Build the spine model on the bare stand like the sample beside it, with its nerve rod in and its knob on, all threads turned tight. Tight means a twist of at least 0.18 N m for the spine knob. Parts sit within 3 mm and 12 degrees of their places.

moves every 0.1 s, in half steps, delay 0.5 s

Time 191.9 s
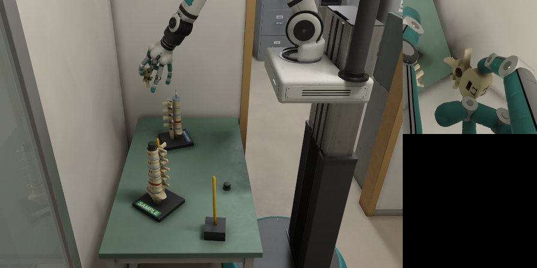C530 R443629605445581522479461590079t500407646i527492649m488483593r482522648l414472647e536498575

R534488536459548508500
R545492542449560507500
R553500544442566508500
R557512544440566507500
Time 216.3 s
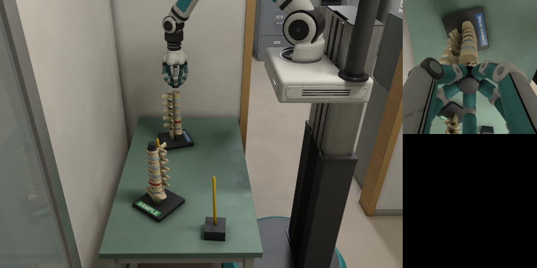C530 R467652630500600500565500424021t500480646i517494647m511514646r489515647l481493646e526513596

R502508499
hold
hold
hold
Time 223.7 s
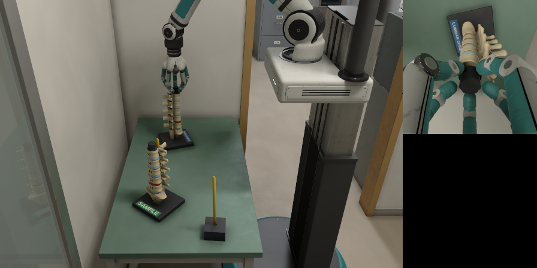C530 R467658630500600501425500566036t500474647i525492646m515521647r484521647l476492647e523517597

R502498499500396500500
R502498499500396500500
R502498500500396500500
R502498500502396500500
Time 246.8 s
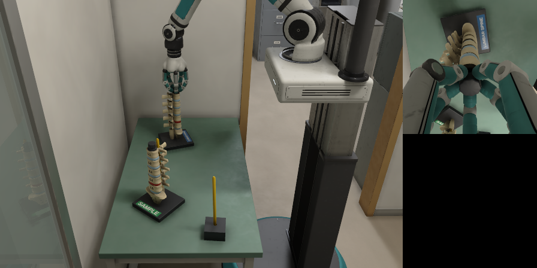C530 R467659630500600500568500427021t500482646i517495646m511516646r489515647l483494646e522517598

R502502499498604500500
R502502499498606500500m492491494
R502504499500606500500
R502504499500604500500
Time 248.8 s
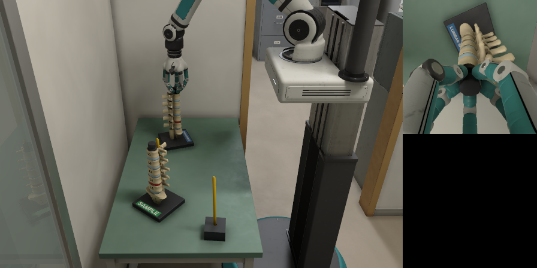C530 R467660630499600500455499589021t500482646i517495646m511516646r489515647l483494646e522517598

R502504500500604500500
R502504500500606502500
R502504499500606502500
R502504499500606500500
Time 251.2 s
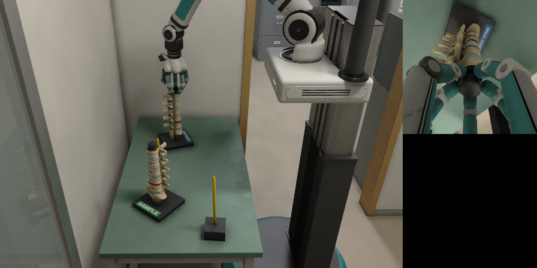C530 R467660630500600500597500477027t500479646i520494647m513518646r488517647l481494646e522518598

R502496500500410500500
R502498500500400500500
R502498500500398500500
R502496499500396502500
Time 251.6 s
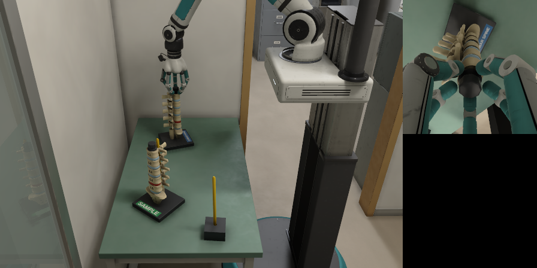C530 R467660630500600500598500478035t500474646i525492647m515520646r485521647l476492646e522518598

R502496499500396502500
R502496500500396500500
R502498500502396500500
R502498500502396500500
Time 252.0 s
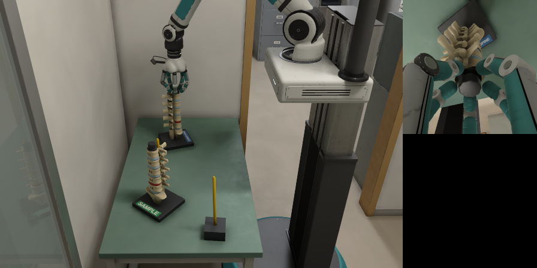C530 R467660630500600500591500542035t500474646i525492647m515520646r485521647l476492646e522518598

R502496499500398500500
R502496499500398500500
R502496500500396500500
R502496500500396500500
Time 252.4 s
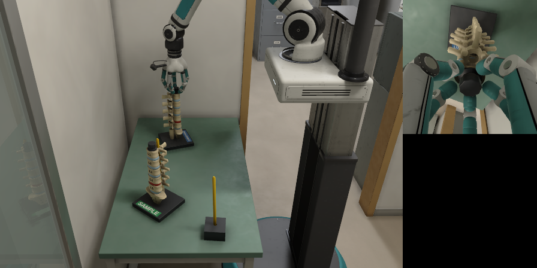C530 R467660630500600500534500594035t500474646i525492647m515520646r485521647l476492646e522517598

R502498500502396500500
R502498499502396500500
R500498498500396500500
R500498500500398500500
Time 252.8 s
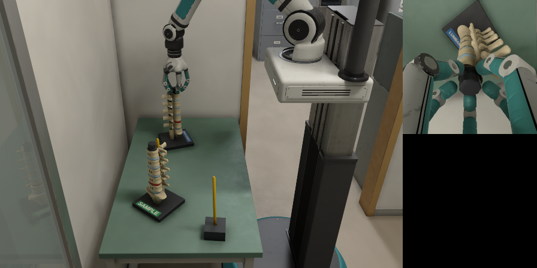C530 R467659630499600500459500591035t500474646i525492647m515520646r485521647l476492646e523517598

R502498500502398500500
R504498499502396500500
R502498499500396500500
R502498500500396500500
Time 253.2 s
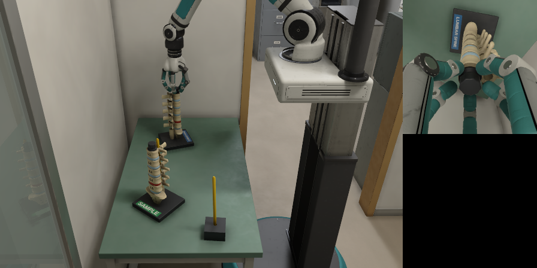C530 R467659630499600500406499535035t500474646i525492647m515520646r485521647l476492646e523517598

R502498500502396500500
R502500499502396500500
R502498499500396500500
R502498500500398500500
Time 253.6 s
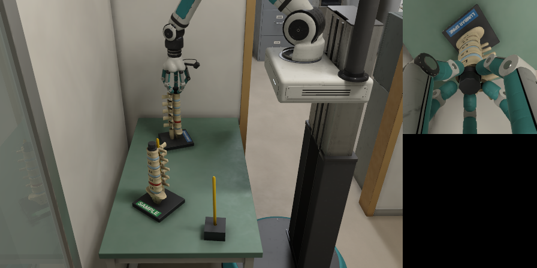C530 R467659630499600500409499459035t500474646i525492647m515520646r485521647l476492646e523517598

R502498500502398500500
R502498499502396500500
R502498499500412500500
R502498500500434500500
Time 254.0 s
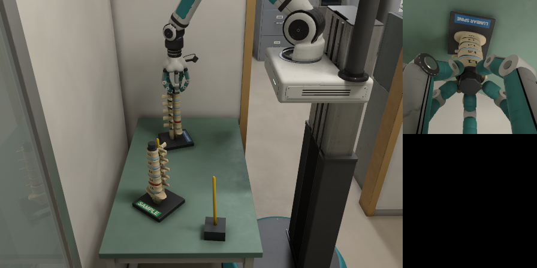C530 R467659630499600500465500406035t500474646i525492647m515520646r485521647l476492646e523517598

R502498500500460500500
hold
hold
Ri499500500
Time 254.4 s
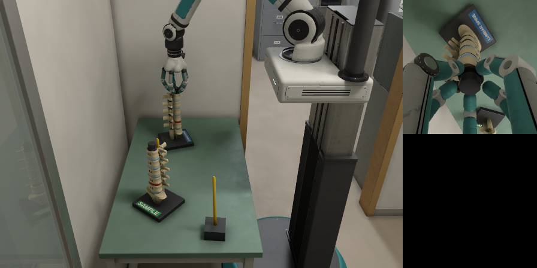C530 R467659630499600500541500409035t500474646i525492647m515520646r485521647l476492646e523517598

Rt500504500i496501500m498497500r502497500l503501500
R502500499i495501500m497496500r503496500l504502500
Rt500505500i495502500r503496500
Rt500505500i495502500m497496500r503496500l504502500
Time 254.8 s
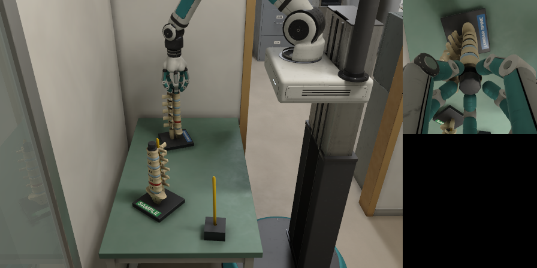C530 R467659630500600500568500427035t500474646i525492647m515520646r485521647l476492646e523517598

Rt500505500i495502500m497496500r503496500l505501500
R502498500t500499500i497501500m497496500r503496500
Rt500502499i497501499m499498499r501498499l502500499
Rt500505497i493502496m496495496r504495496l506502496
Rt500509496i489503494m494491494r506491494l510503494
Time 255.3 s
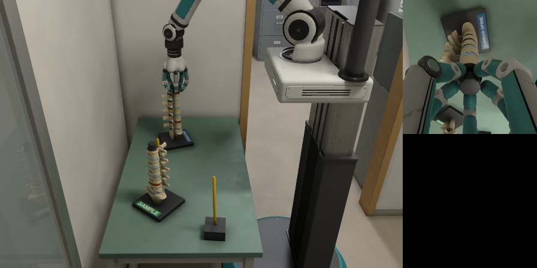C530 R467659630500600500568500427028t500478646i521493647m513517647r487518647l479493646e523517598

Rt500510495i487504492m492490493r508490493l512504493
Rt500509496i488504493
R502498499
Ri488503494m493490494
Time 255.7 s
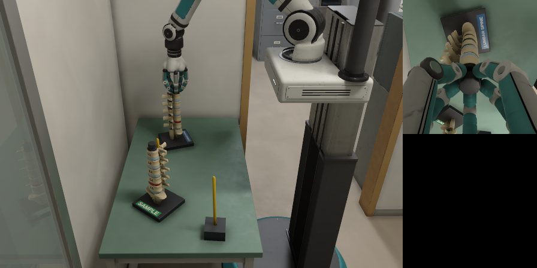C530 R467659630500600500568500427024t500479647i519494648m512516648r489516648l481494647e523517598

R502500499
hold
R502502500502500500500
R502502500502514500500
R502502499500534500500
R502502500500560500500
R502502500500582500500
R502502499500594500500m491491494r506490494l511502495
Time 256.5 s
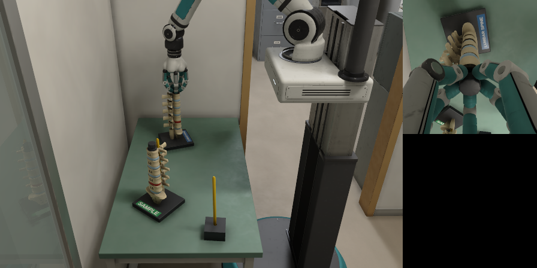C530 R467660630500600500568500426021t500482646i518495646m511515646r489515646l482495646e522517598

R502502500500600502500
R502502500500602502500
R502502499498602500500
R502502500498602500500
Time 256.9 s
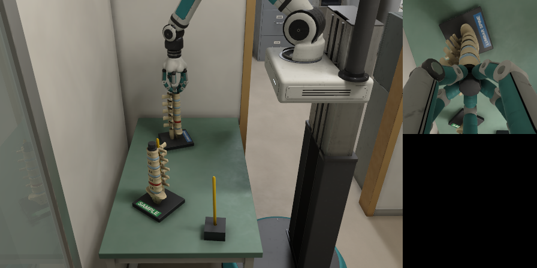C530 R467660630500600501548501412021t500482646i517494646m512515646r490515646l482495646e522517598

R502502500500604500500
R502502499500604500500
R502502499500602502500
R502502500500602502500
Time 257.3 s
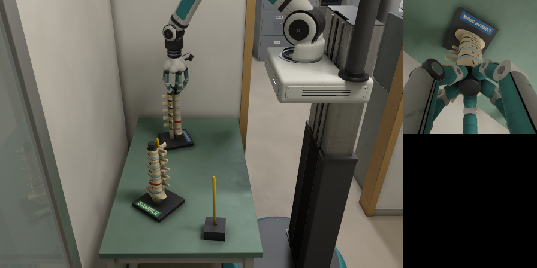C530 R467660630499600501487501401021t500482646i517494646m512515646r490515646l482495646e522517598

R502502499500602500500i488505494m490492494l512501495
R502502499500602500500
R502502499500598500500
R502502499500584500500
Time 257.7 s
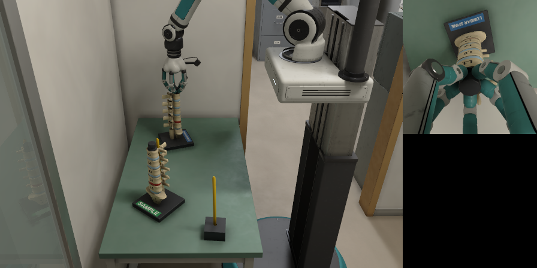C530 R467660630500600500416500445021t500481646i517494646m512514646r490515646l482495646e522518598

R502502499500564502500
R502502499500538502500
R502502500500516500500
hold
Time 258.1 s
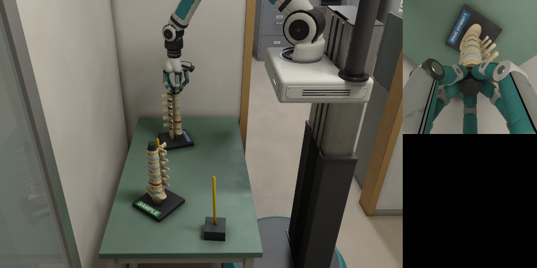C530 R467660630500600501402500518021t500482646i517494646m511515646r490515646l482495646e522517598

Ri489506494r504490495
hold
R502502499500512500500
R502502499500528500500
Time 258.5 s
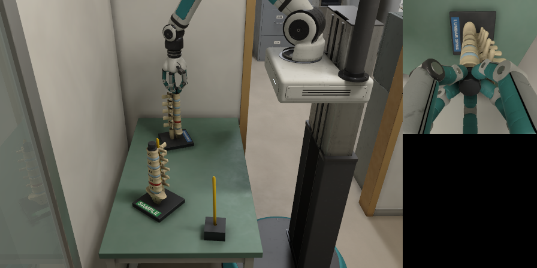C530 R467660630500600500419499559021t500482646i517494646m512515646r490515646l482495646e522517598

R502504499500544502500
R502504499500552502500
R502504499500552500500
R502504500500546500500
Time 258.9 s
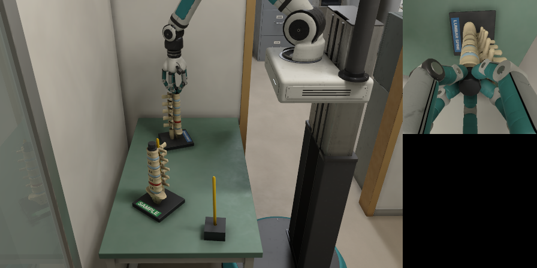C530 R467660630500600500421500562021t500482646i517494646m512515646r490515646l482495646e522518598

R502504500500530500500m489493494l512500494
hold
hold
R502504499500518500500
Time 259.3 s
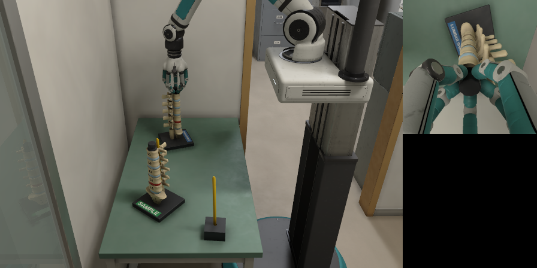C530 R467660630499600500442499581021t500482646i517494646m512515646r490515646l482495646e522517598

R502504499500536500500
R502506499500542500500
R502506499500538500500
R502506500500524500500
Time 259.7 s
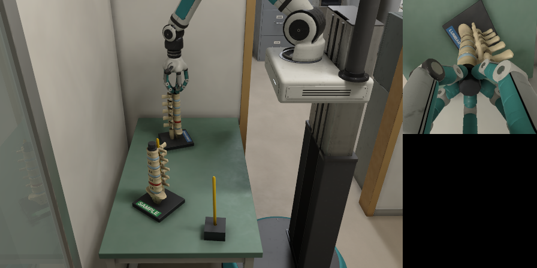C530 R467660630500600501460499592021t500482646i517494646m512515646r490515646l482495646e522518598

Ri490507494r503489495
hold
hold
R502504499t500504498i495504497m494496497r502494497l506500497
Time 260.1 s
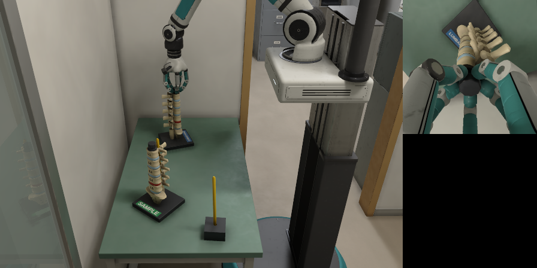C530 R467660630500600501476499597021t500482646i517494646m511515646r490515646l482494646e522518598

R502502499t500499500i500499500m500499500r501500500l501500500
R502500500m500501500r500501500l499500500
R502498500t500499500i501500500m500501500
R502498499m500501500r499500500l499500500
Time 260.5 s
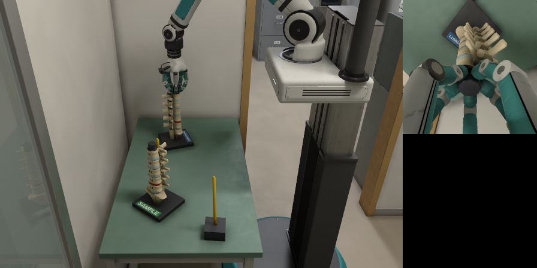C530 R467660630500600501489499599021t500482646i517494646m511515646r490515646l482494646e522518598

Rt500499500i501500500m500501500r499501500
Rt500495500i505499500m502505500r496504500l496498500
Rt500491500i509498500m505509500r494507500l492497500
Rt500491500i510498500r494507500l491497500
Ri507498500l494498500
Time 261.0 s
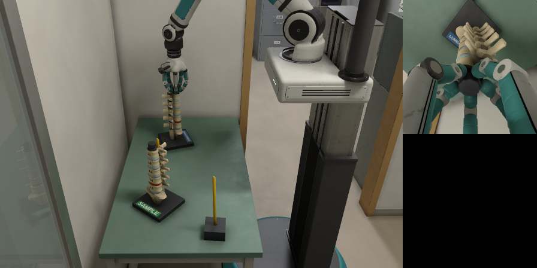C530 R467660630500600501489499599025t500480647i519493647m513516647r489517647l480494646e522517598

hold
Rt500499500i502499500m501501500l498499501
Rt500490503i515495504m506508503r494508503l485495504
Rt500471505i544486504m518524505r482524505l456485504
Rt500452503i568478492m526535503r474536503l432478492
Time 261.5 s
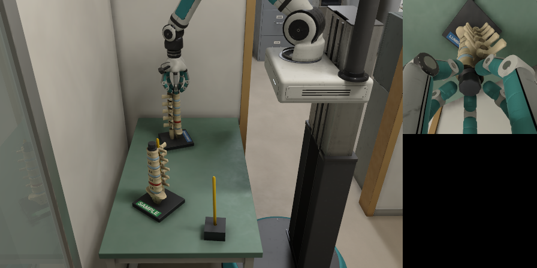C530 R467660630500600501490499599039t500472647i525492646m516523647r484522647l474492646e522517598

Rt500453497i563480484m527537498r473537498l433478481
Rt500469495i545485479m521529495r479529495l455485479
Rt500483495m512517495
Ri512496490l490497492
